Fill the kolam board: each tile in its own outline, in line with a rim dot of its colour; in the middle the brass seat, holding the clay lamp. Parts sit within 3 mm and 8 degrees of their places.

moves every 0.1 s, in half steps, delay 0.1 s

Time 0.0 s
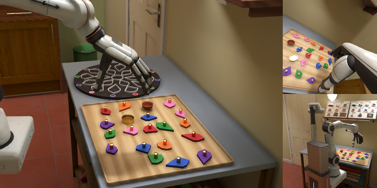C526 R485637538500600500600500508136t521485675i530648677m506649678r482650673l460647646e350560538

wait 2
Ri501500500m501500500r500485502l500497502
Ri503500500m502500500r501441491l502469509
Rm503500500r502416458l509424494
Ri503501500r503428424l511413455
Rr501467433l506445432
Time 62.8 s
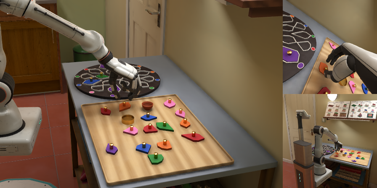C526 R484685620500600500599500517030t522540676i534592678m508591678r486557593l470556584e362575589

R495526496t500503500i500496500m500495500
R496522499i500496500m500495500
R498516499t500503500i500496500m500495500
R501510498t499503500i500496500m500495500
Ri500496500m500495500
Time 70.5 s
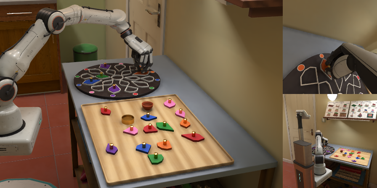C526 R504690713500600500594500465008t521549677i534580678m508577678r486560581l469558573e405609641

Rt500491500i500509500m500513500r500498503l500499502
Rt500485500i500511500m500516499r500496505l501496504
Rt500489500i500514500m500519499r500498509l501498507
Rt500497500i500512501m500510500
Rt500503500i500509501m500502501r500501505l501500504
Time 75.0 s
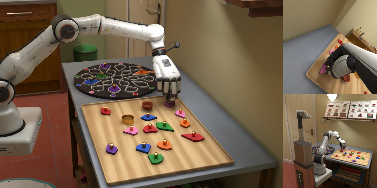C526 R536691630500600500541500409006t521550677i534577679m509579679r486557594l470555585e424609617

Rt501510496i499497497m499496497r500500496l501500496
Rt501514496i498496498m499494497
Rt501512496i499495498r500500496l501501496
Ri498494498r500500496l501501496
Rt501509497i499494498m500495498r500500496
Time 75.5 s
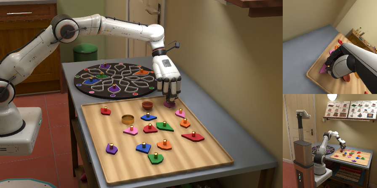C526 R535691630500600500541500409004t522553676i534578678m508579678r486557589l470556579e424609617

R499486497t501508497r500501496l500501497
R498472499t501507498i499495498m500496498r500501496l500501497
R496456499500498500500r500501496l500501497
R494450504500494500500i499496499r500501496l500501497
R488454517500484500500t500507498i499497499m500497499r499501497l500501497
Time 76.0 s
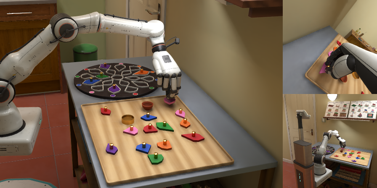C526 R535683631500600500543500410004t521552676i534577678m508578677r486558583l470558574e422607616

R479468529500472500500r499501497
R470480542500460500500r499502498l500501499
R464490553500450500500
R460496560502446501500t501506499r500502499
R460498560503444499500r500502499
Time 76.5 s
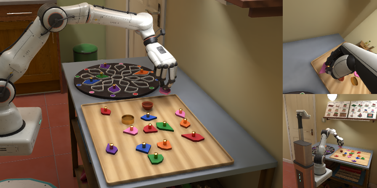C526 R527679643499600499574500433005t521552676i534577678m509579678r486560580l469559572e410595614

R460498560503444499500
R460498560503444499500
R462496561503444499500
R462496559502446501500
R460496558502446501500
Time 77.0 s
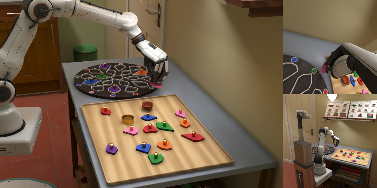C526 R517679660500600499598500479005t521552677i534577678m509579678r486561579l469559572e398587611

R460496558503444499500
R462496561503444499500
R462498561502444501500
R462498561504444501500
R460496558504444501500
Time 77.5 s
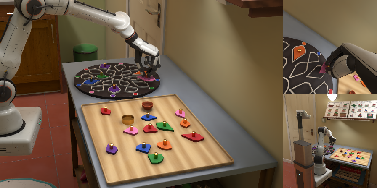C526 R507679677500600498595500531005t521552677i534577678m509579678r486561579l469559572e393584609

R462496559504446501500
R462496559504446501500
R462498561504444501500
R462498561504444501500
R462498561504444501500
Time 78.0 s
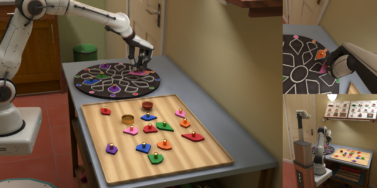C526 R496679694500600498566501575005t521552677i534577678m509579678r486561579l469559572e395586611

R462496559504446501500
R462496561504444501500
R462498561503444503500
R460498560503444503500
R460498560503446503500
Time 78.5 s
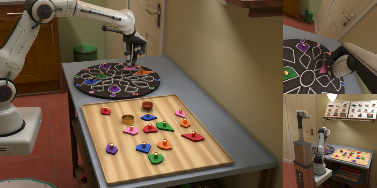C526 R486679710501600499520501598005t521552677i534577678m509579678r486561579l469559572e402592618

R462498561501444503500
R462500561501446503500
R460504558501446503500
R464512553501450503500
R473520541501462503500
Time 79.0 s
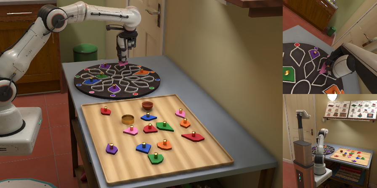C526 R476680727501600499469501595005t521552677i534577678m509579678r486561579l469559572e412606631

R482524528501474503500
R488520515501486503500
R494514504502494501500
R499506497t500507498
hold
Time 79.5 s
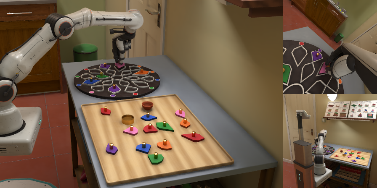C526 R474686731501600500457500590005t521552677i534577678m509579678r486561579l469559572e415612635

hold
hold
R498500499
R498504499500496500500
R498510499
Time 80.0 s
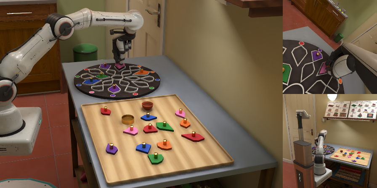C526 R474686731500600500456500590005t521552676i534577678m509579678r486561579l469559572e415613636

R498514499
R498514499
R499508497
R499502497
hold
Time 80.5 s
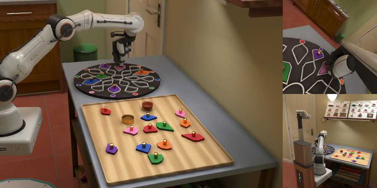C526 R474689731500600500456500590005t521552676i534578678m509579678r486561579l469559572e416614636

hold
Rt500503499i500498499m500498499
Rt500499500i500500501m500499500
Ri500501500m500501500
Rt500498500i500502500m500502500
Rt500498500i500503499m500503500
Rt500497500i500503500m500503500
Rt500492500i500510500m500509500r500498505l501497503
Rt500490500i500513500m500512500l501496505
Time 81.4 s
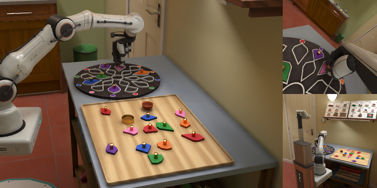C526 R474690731500600500456500590015t521547677i534583678m509584678r486561580l469559573e416614636

Rr500497510l501497508
Rr500499506l501499506
Rt501499500r500500505l501499504
Rr500500503l500500502
R498494499r500500503l500500503
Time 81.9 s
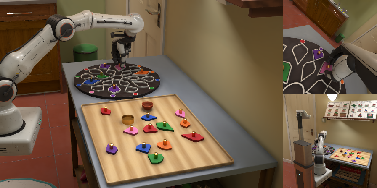C526 R474690731500600500456500590033t521539677i534594678m509594678r486558590l470555582e416614636

R499486497
R497476497r500499502l501500502
R497468497
R501466485r500499501
R508474467
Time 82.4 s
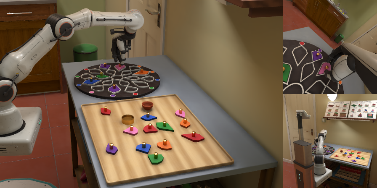C526 R474684730500600500456500590033t521539677i534594678m509594678r486557593l470555584e415612635

R516482438
R521492410
R528496391
R530498385
R528498385499502502500
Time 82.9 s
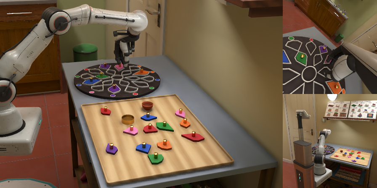C526 R480682707501600501456499590033t521539677i534594678m509594678r486557593l470555584e414602623

R529498381
R530498379
R530498379
R529498383
R531500384
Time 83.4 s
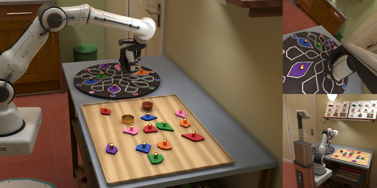C526 R489682675500600502457499590033t521539677i534594678m509594678r486557593l470555584e414596609

R532500380496502501500
R530498379
R529498381
R531500384
R531502382497500501500
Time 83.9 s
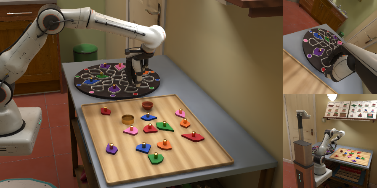C526 R497681644500600501457499590033t521539677i534594678m509594678r486557593l470555584e416596598

R530500379
R529498383497502501500
R529500381
R531502384
R529504387
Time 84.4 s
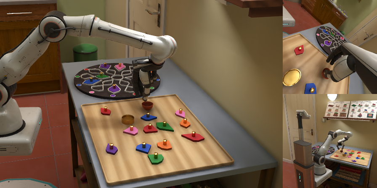C526 R506682611500600501458499591033t521539677i534594678m509594678r486557593l470555584e422601586

R525508405
R517512428
R511512457
R505510480
hold
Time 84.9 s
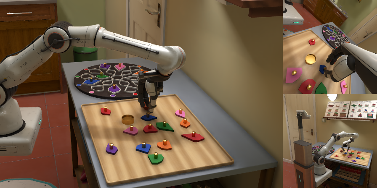C526 R510685595499600501458499591033t521539677i534594678m509594678r486557593l470555584e427607579

R498500499
hold
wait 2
R501506498t500505500i500496500m500495500
R501514496
R499522496m500495500
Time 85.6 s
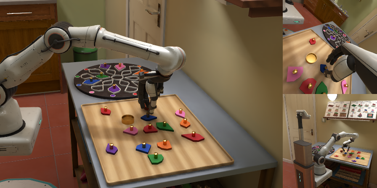C526 R511686595500600500458500591029t522542677i534592678m509591678r486557593l470555584e428607579

R499524497t500504500i500496500m500495500
R498522499t500504500i500496500m500495500
R500516500i500496500m500495500
Rt500504500i500496500m500495500
R498500499t500504500i500496500m500495500
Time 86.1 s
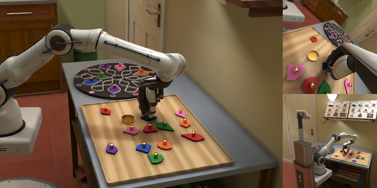C526 R511692594499600500458500591016t522548677i534586678m509584678r486557593l470555584e429609579

Rt499504500i500496500m500495500
Rt499504500i500496500m500495500
Rt500504500i500496500m500495500
R498500499t500499500i500496500m500500499
Rt500499500i500495500
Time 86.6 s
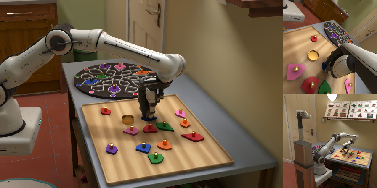C526 R511692594500600500458500591006t521552677i534580678m509578679r486557593l470555584e429608579

Rt500506498i499499499m500496498
Rt501512497i499498499m500494499r500500496l500501497
Rm500494499l501501496
R498496499t501509497i499497499r500500496
R498484499t500507498r500500496l501501496
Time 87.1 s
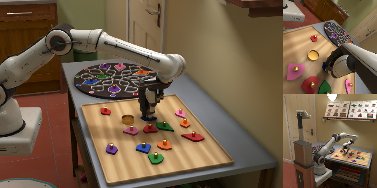C526 R511692594500600500458500591003t522554676i534580678m509577678r486557590l470556581e429608579

R498472499500502500500t500506499m500496498r500500496
R499458502t499505499r500501496l500501497
R498450506500506500500i499497499r500501496l500501497
R495454520500516500500t500507498r499501496l500501497
R491466531500528500500l500501497
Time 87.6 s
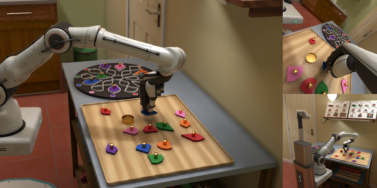C526 R511682595500600500462500593004t522553677i533580678m509576678r486558584l470558576e426605579

R488482545500542500500t500508497r499501497l500501497
R489492555501552498500r500502498l500501498
R486498563501556498500r500502498
R486498563501558498500t499507498
R487496561501558496500
